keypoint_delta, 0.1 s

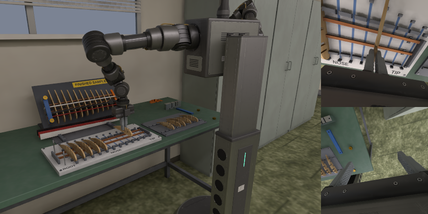R 415 244 1856, 0 100 0, 78 0 63, 110. L -195 480 1183, 0 100 0, 77 0 64, 5. Base. Camera 1383, 0 29 96, 100 0 0

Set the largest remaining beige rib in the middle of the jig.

R500500500 L459500464495500497502499503 B500500500
